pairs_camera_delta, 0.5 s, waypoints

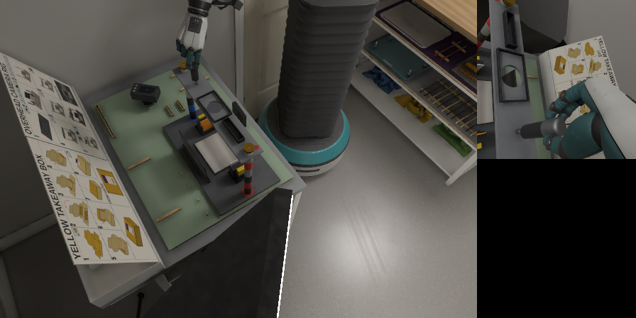R -134 -293 1081, -22 50 84, -13 84 -53, 17, tips 14 29 124, 24 60 126, 6 62 125, -10 43 56, -22 42 51. Base. Camera 1948, -1 -53 -85

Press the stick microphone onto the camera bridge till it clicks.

position x=+0 y=+2 z=+4 rotation rx=-0.5 ry=+0.8 rz=-0.6 grip=-15 thumb thumb_x=+4 thumb_y=+27 thumb_z=-10 index index_x=-3 index_y=-15 index_z=-6 middle middle_x=+0 middle_y=-11 middle_z=-5 ring ring_x=+0 ring_y=+0 ring_z=+0 little little_x=+0 little_y=+0 little_z=+0 | base forward=+0 left=+0 turn_left=+0.0
